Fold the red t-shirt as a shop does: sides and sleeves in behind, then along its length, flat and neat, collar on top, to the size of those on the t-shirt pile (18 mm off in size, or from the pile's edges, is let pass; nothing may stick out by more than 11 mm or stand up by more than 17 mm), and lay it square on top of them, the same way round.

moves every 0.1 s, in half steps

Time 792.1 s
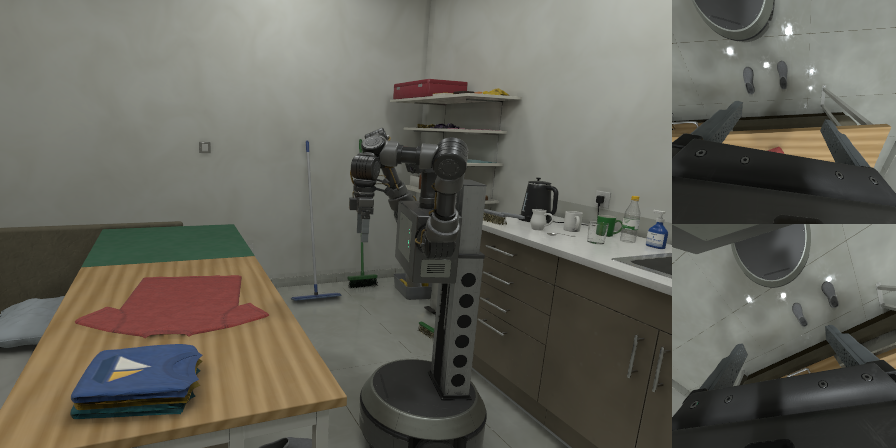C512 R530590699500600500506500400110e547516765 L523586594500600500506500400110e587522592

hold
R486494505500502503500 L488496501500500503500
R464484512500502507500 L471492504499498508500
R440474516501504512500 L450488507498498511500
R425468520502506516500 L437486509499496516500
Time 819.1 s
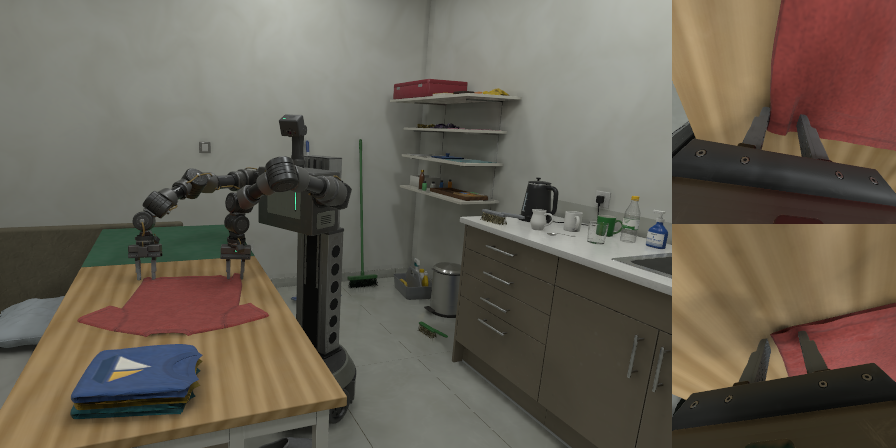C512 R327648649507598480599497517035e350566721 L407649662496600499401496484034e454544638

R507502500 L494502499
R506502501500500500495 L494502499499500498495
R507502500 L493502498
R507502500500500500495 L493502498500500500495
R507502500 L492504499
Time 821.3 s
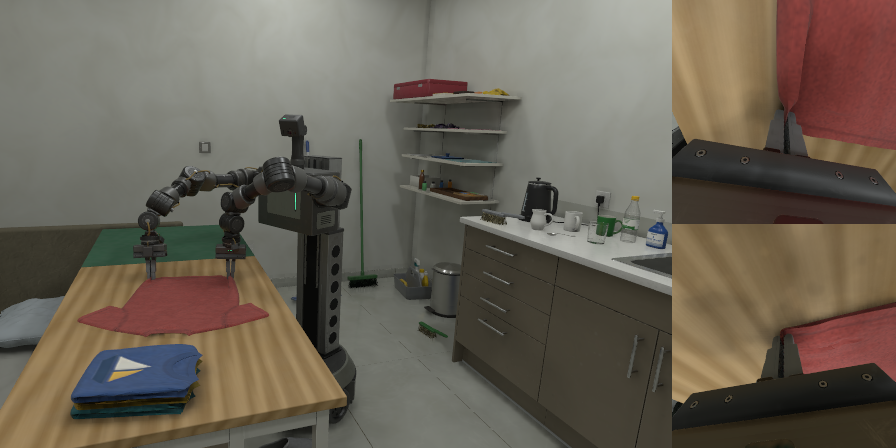C512 R331648650507598480599496517003e348564723 L402648661496600499401496484004e451544639

R496484515 L499486516
R495478524 L498480524
R496478528 L496478528
R495486534 L495486534
R493494538e469476532 L493494538
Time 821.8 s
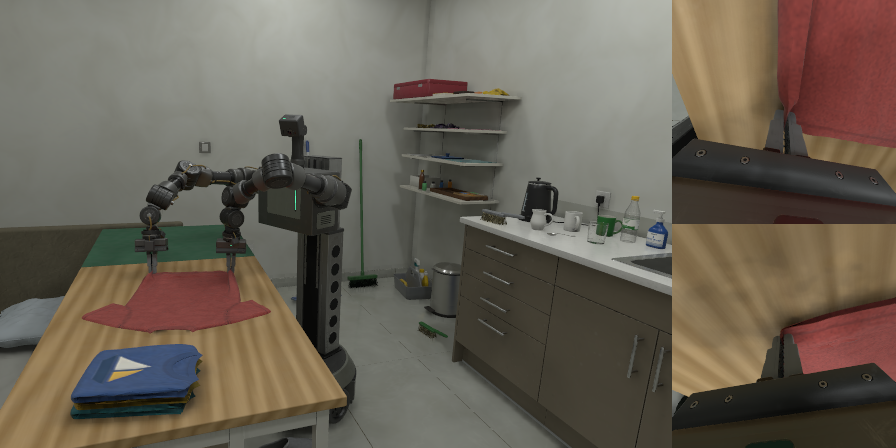C512 R330644657507598480599497517003e341559729 L401644668497600499401497484004e449542642

R492498543 L493500545
R493500548 L493500548e473494524
R492498553 L492500553
R492500558 L491498556
R489500560 L492500560
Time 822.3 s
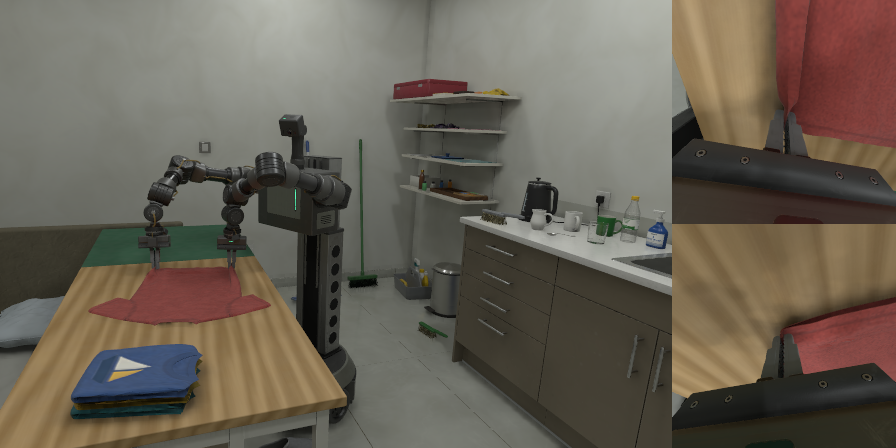C512 R328644670507598480599497517003e331554741 L399644681497600499401497484004e442541648

R489500560 L492500560
R491498559 L491500559
R491500559 L491500559
R491500556 L492500558
R492500553 L492500553
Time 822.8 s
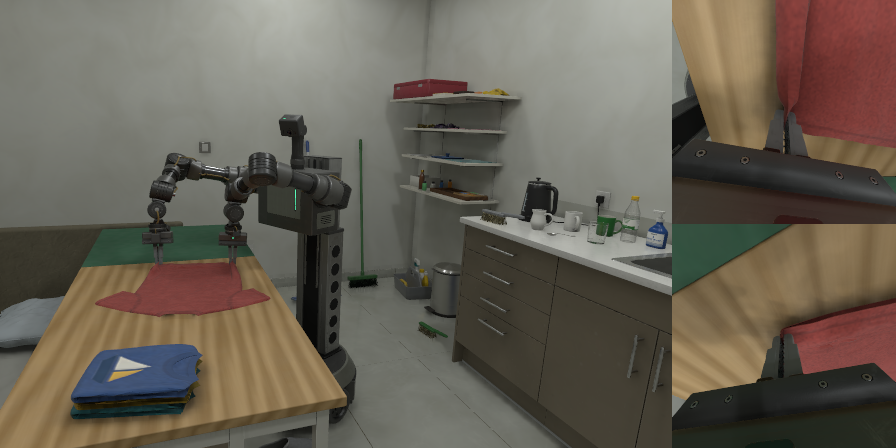C512 R326644684507598480599497517003e322552755 L397644696497600499401497484004e434542656

R494500549 L493500548
R492502543e486490535 L493502545
R493508538e488494531 L494508539
R495514534 L495514534
R495518531 L496518528
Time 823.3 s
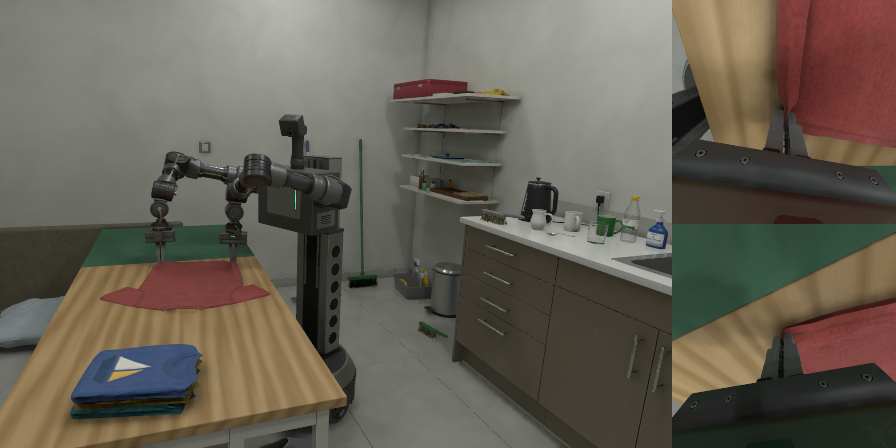C512 R324646694507598480599497517003e318551764 L395646706497600499401497484004e428544663

R496518522 L496518522e484508519
R498512514 L499510513
hold
L501500502
hold
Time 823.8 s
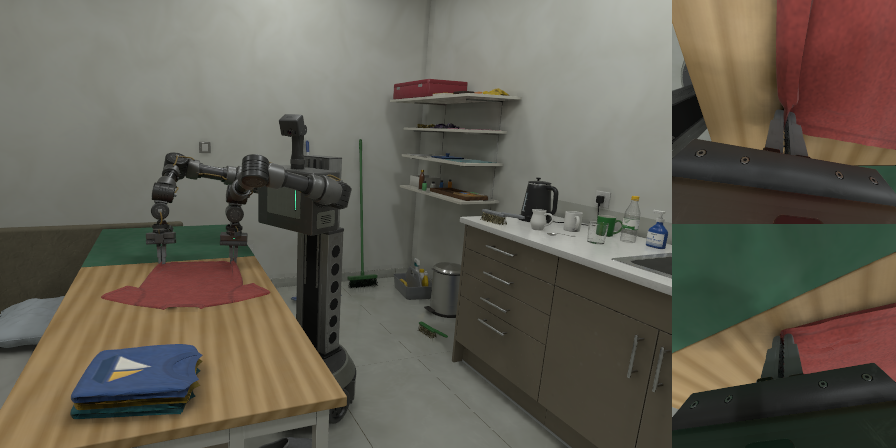C512 R324648697507598480599496517003e317553767 L395648708497600499401497484004e426545666

hold
R496500498500500500510 L504502499500500500510
R493500498500500500521 L508502501500500500520
R489500498 L511500502
R489500498500500500513 L511500502500500500511
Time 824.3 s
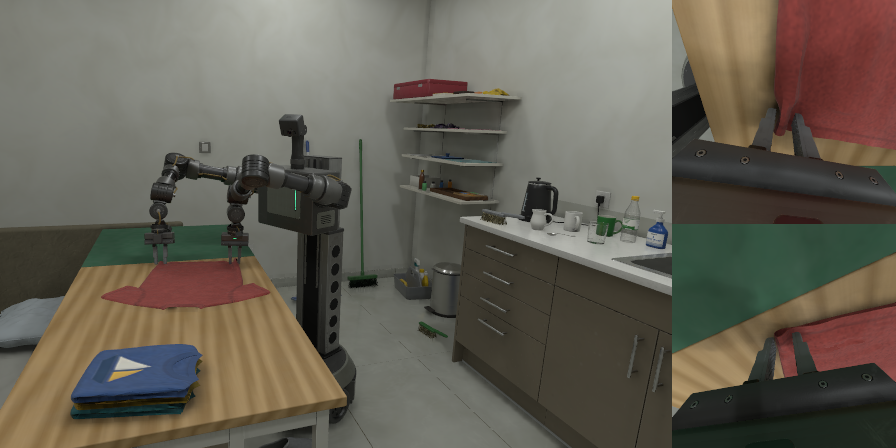C512 R322648696507598480599496517031e317553767 L396648708497600499401497484031e426545666

R489498498 L513500501
R489498498500500500510 L514500502500500500510
R488498497 L514500502
R488500497501500502508 L511500502500500500508
R489500498 L511500502
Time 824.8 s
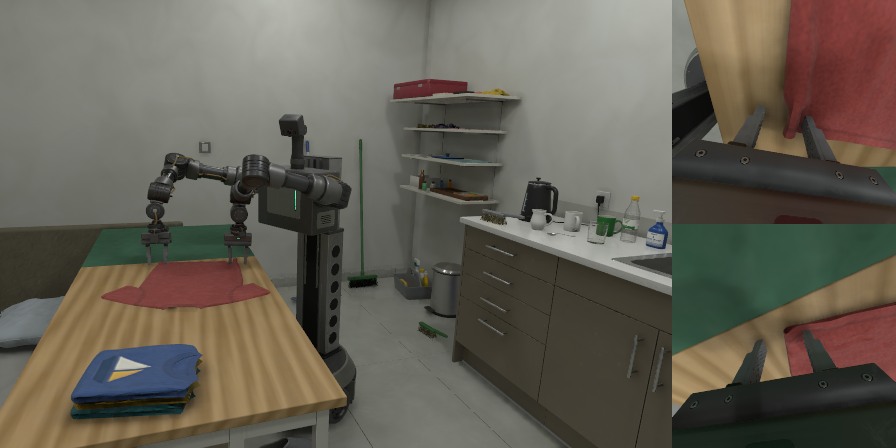C512 R319648696507598480599497517052e317553766 L400648709497600499401497484052e426545665

R492498499500500500500 L508496501
R494482499 L507480500
R497464500 L504460499
R500450500 L503448498
R503446500 L504444495
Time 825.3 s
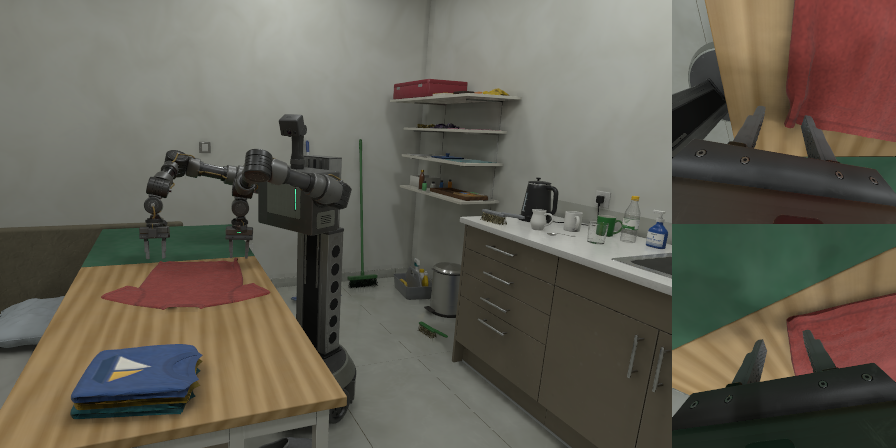C512 R318640696507598480599497517052e318550767 L401640709496600499401496484052e429539664

R503446500 L504446492
R507450502 L506450488
R517448503 L516450478
R532448504e511460509 L526450468e547456476
R551446505 L540448453e561454465
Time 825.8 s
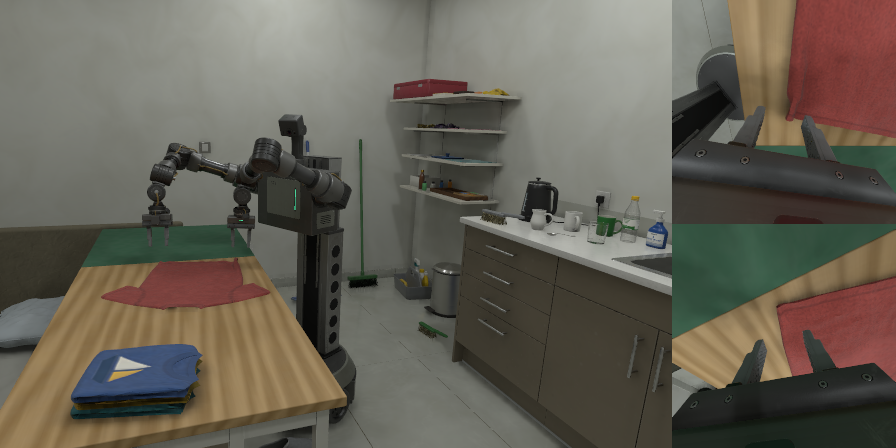C512 R322627696507598480599497517052e319542770 L405627703497600499401497484052e437529660

R566446509 L550450443e571458455
R579446509 L561450434e586462445
R589452510 L566454427e596466445
R593458509 L569460425
R595464508 L572468423
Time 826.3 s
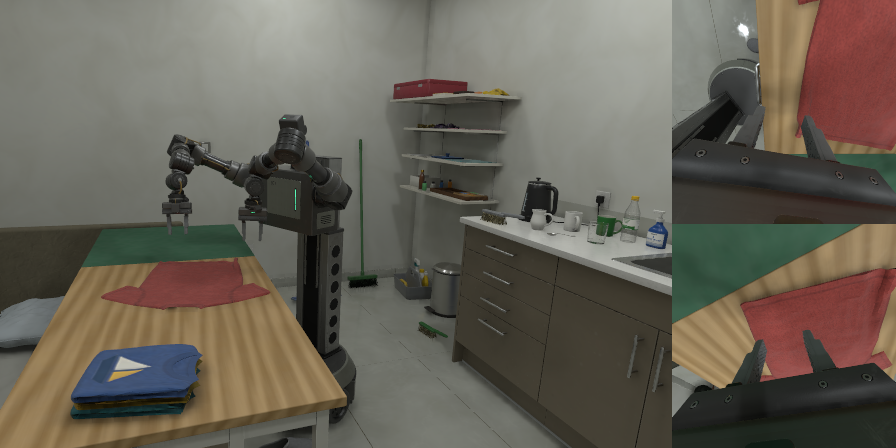C512 R343615699506598480599497516052e323532771 L421616686496600499401496484052e459520647

R592472507 L571474424
R588482505 L566480427500498500500
R583486502503498500500 L564484431e597496467
R582488500503496500500 L564486431499496498500e598500471
R583488499503494500500 L564486431499494498500e597504477
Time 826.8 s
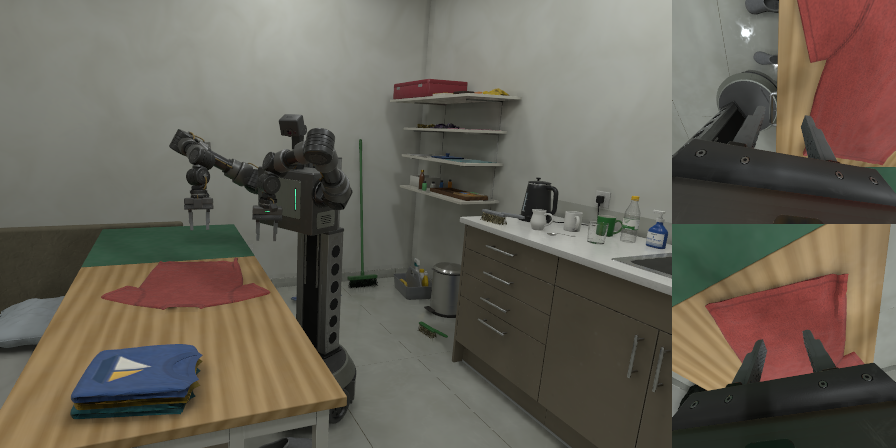C512 R365611700506598481598497518052e329526764 L437611667496600499402496482052e486519637

R583488499506492501497 L565488430500492497497e598512478
R584488496507492502500 L564488431500492497500e597512484
R582490494507490502500 L563490434499492498500e591516488
R582492494507490502500 L563490434499490498500e589518492
R579492492507490502500 L560492436499488498500e582516497
